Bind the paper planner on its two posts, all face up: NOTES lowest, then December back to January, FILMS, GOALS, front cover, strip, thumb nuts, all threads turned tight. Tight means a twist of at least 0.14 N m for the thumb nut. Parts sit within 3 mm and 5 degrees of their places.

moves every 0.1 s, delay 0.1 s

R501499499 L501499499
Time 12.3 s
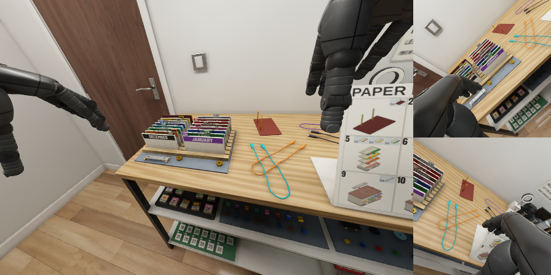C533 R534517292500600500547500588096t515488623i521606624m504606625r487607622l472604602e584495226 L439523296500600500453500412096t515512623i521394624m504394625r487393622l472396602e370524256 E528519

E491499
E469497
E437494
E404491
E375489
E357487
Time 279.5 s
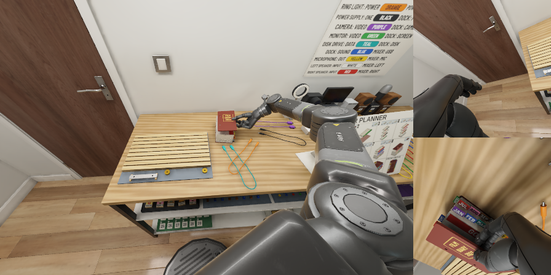C546 R542620402401510507509599496000t515540625i524554625m506555625r489543556l478542551e592564325 L391524247500600500548500412096t515512623i521394624m504394625r487393622l472396602e394513156 E470544

R497502500500500499500
R497501500500500497500
R497499499500500496500
R497498499500500495500
R498498500500500494500
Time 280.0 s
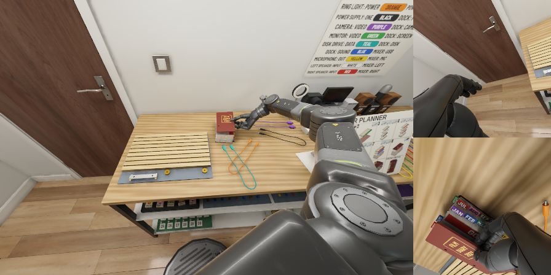C546 R540621402401513507513599496000t515540625i524554625m506554625r489543556l478542551e592563325 L391524247500600500548500412096t515512623i521394624m504394625r487393622l472396602e394513156 E470544

R498498500500500493500
R498498500500500492500
R498498500500500493500
R499499500499500495500
hold
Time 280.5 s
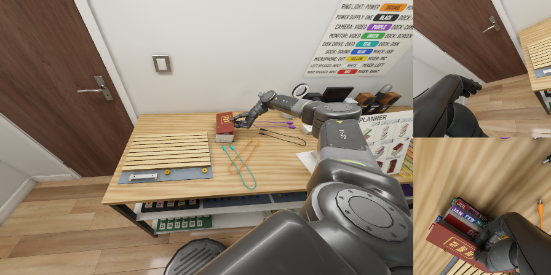C546 R540621402403525507525597495000t515540625i524554625m506555625r489543556l478542551e592560325 L391524247500600500548500412096t515512623i521394624m504394625r487393622l472396602e394513157 E470544

hold
hold
hold
R499499500500500497500
R499499500500500494500t503519493m500494498
R499498501500500492500
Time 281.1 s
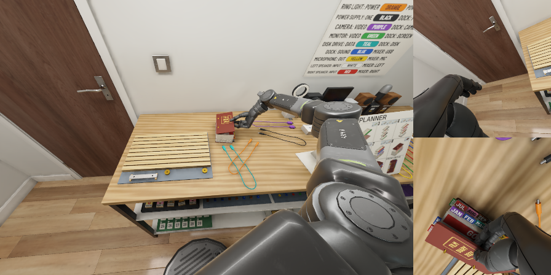C546 R540621402404528507528596494000t515540625i524554625m506555625r489543556l478542551e592559326 L391524247500600500548500412096t515512623i521394624m504394625r487393622l472396602e394513156 E470544

R499498501500500493500
hold
hold
hold
hold
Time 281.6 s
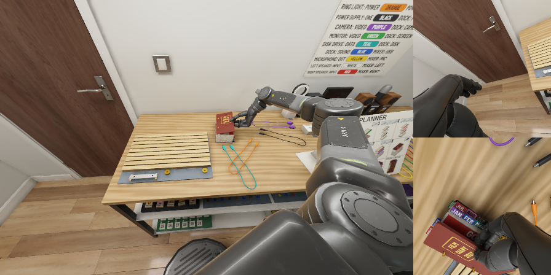C546 R540621402407536506535593494000t515540625i525554625m506555626r489543556l478542551e591558326 L391524247500600500548500412096t515512623i521394624m504394625r487393622l472396602e394513157 E470544

hold
R500500500
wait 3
Rt502510497i498495498m500496498
Rt501500500i500499500m500499500
Rt500499500i500501500m500501500
Rt500499500i500502500m500502500
Rt500499500i500502500m500503500
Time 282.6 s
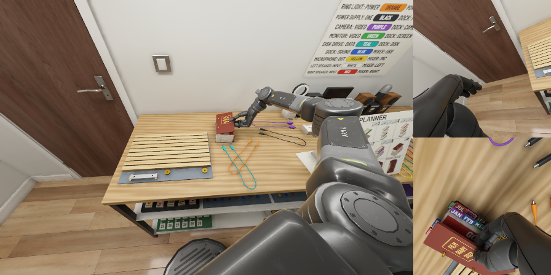C546 R540621402407536507535593494002t515538625i525555625m506556626r489543556l478542551e591558326 L391524247500600500548500412096t515512623i521394624m504394625r487393622l472396602e394513157 E470544

Rt500498500i500503500m500503500
Rt500492499i500508500m500508500r500499502l501498502
Rt500488499i500511500m500511500r500498506l500499503
Rm500511500r500499505l501498506
Rt500494500i499505500m500509500
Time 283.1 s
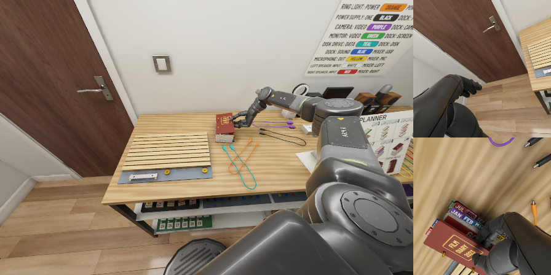C546 R540621403407535507535593494020t515530624i524565625m506564625r490541560l478541553e591558326 L391524247500600500548500412096t515512623i521394624m504394625r487393622l472396602e394513157 E470544

Ri499501500m500508500r500500502l500500503
Rm500507501r500500502l500500502
Rm500507501l500500502
Rr500500502l501499502
R503501500m500506502r500500502
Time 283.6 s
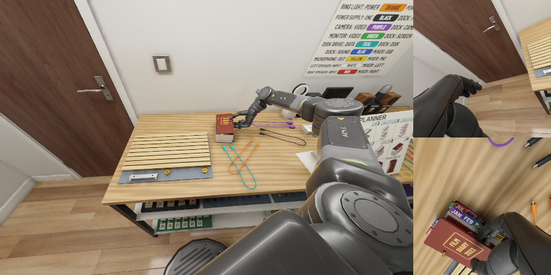C546 R540621403407536507535593494027t515526625i524568625m506568624r490541563l478540558e591558326 L391524247500600500548500412096t515512623i521394624m504394625r487393622l472396602e394513157 E470544

R511500499
R515498497501499499500r500499501
R514494494502497498500m500501501r500499501
R498488487505493496500m500495500
R474482478509487492500m500494500
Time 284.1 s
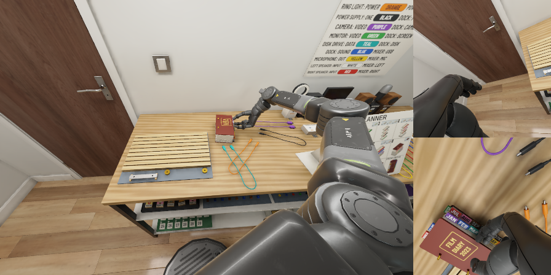C546 R545620400407537505537593497030t515526625i524568626m506573626r490540566l479539559e596556323 L391524247500600500547500412096t515512623i521394624m504394625r487393622l472396602e394513156 E470544

R453480470513483489500
R441483464515480488500e504486497
R437489462515478487500e495487504
R436493461516477487500e487489510
R437497461516477487500e479491515
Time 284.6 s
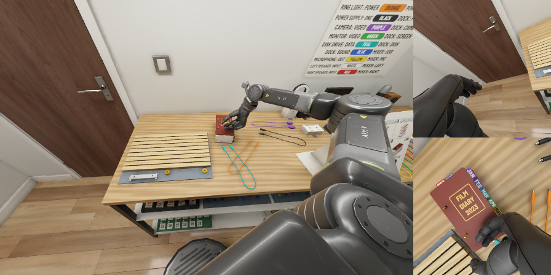C546 R520613384419557487550580533027t515526625i524568626m506568626r490540566l479539559e596550323 L391524247500600500548500412096t515512623i521394624m504394625r487393622l472396602e394513157 E470544

R437497461516477487500
R436498460516477486500
R436498460516478486500
R437498461515478487500e445485523
R436498459516477487500
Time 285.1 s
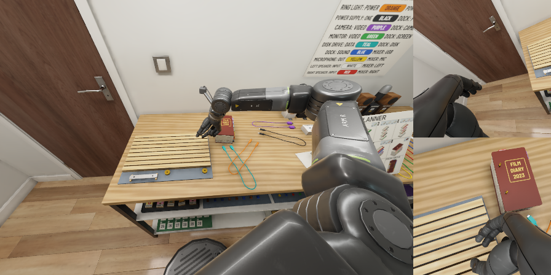C546 R489613364443579478546553571027t515526625i524568626m506568626r490540566l479539559e576545335 L391525247500600500548500412096t515512623i521394624m504394625r487393622l472396602e394513157 E470544

R437499459516478487500
R440501461515479487500
R445504464514481488500e426491504
R452510469512483490500e431495497
R461515474510486492500
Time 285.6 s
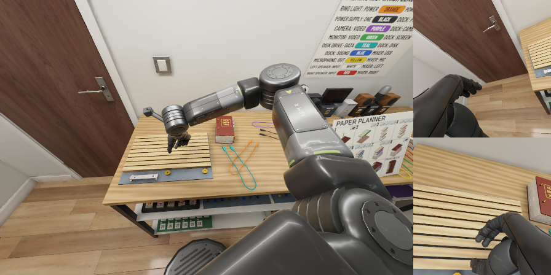C546 R460615345470594485523523595027t515526625i524568626m506568626r490540566l479539559e539540340 L391525247500600500548500412096t515512623i521394624m504394625r487393622l472396602e394514157 E470544

R468517479508488494500
R474520481507490494500
R475520483507490495500
R475520483507491495500
R475520483506491495500
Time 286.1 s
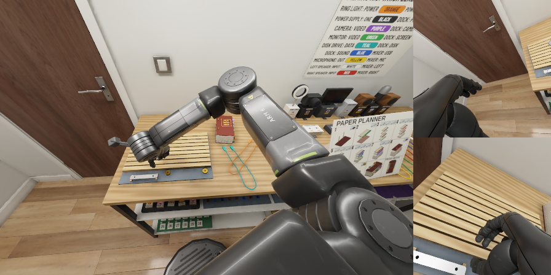C546 R444625335484598494505507600027t515526625i524568626m506568626r490540566l479539559e517545335 L392525247500600500548500412096t515512623i521394624m504394625r487393622l472396602e394514157 E470544

R477518484506492495500
R482514488505493496500
R489510492503495498500
hold
hold
